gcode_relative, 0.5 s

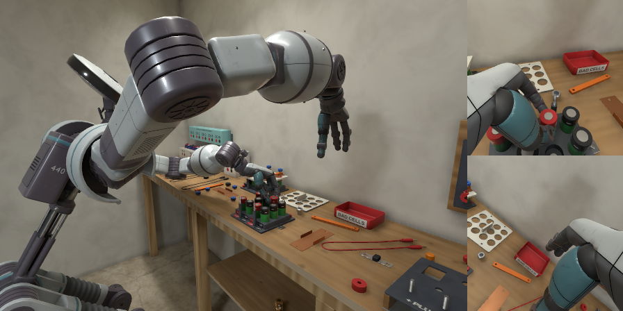R 583 -637 312, 0 0 -100, 100 0 0, 119, tips 21 -14 152, 30 130 154, 6 130 155. L 604 -391 79, -9 -51 -85, -99 17 1, 10, tips 22 -40 153, 23 -84 155, 9 -56 79. Base. Camera -193 -966 464, 70 69 -20, 70 -72 -3

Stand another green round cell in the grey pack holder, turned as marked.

T2 G91 G1 X0.0 Y-0.2 Z-4.5 A0.0 B0.0 C0.0 S0.0
T2 M100 (thumb) -1.3 10.9 5.0
T2 M100 (index) -1.5 -11.2 3.6
